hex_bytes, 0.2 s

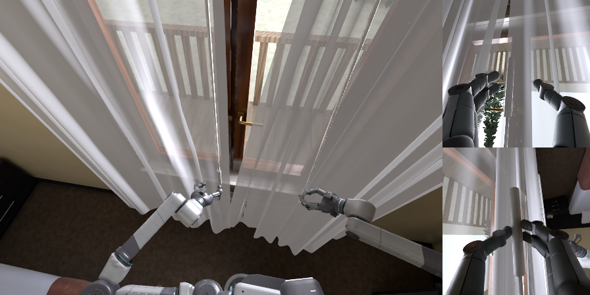R 340 1007 400, -66 56 50, -61 0 -80, 11, tips 0 -14 145, 12 14 146, -12 14 146. L -75 1011 449, 30 62 73, -93 0 38, 56, tips 0 37 146, 12 -36 147, -12 -36 147. Camera 2210, -2 83 55, 100 3 0

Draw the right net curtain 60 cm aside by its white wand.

93C71F6337EF8047FDFFF8008008008008008008008008007E47688336957FE6E78DD800800800800800800800800800
